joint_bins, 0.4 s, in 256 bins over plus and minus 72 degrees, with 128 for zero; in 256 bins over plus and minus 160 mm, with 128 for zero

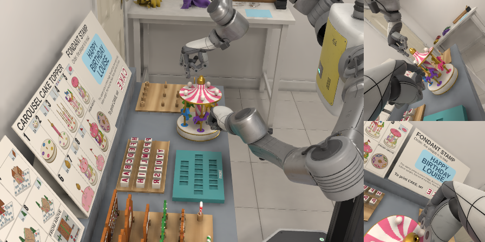R joints 114 49 -103 120 -118 75 -64, 562 -88 1113, 15 0 -99, 96 -23 14, 0, tips 23 48 87, 19 51 134, 6 47 80, -11 44 72. L joints 47 77 -82 135 -2 -13 55, 472 117 1010, 30 -34 -89, -28 86 -42, 0, tips 27 -85 102, 31 -119 131, 5 -44 70, -10 -41 63. Torso joints 788. Base. Camera 560 1314 1768, 1 -86 -51, -100 -3 3

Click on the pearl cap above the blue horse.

128 107 127 124 122 151 159 0 128 128 128 128 128 128 128 128 128 128 128 128 128 128 128 128 128 127 128 0 128 128 128 128 128 128 128 128 128 128 128 128 128 128 128 128
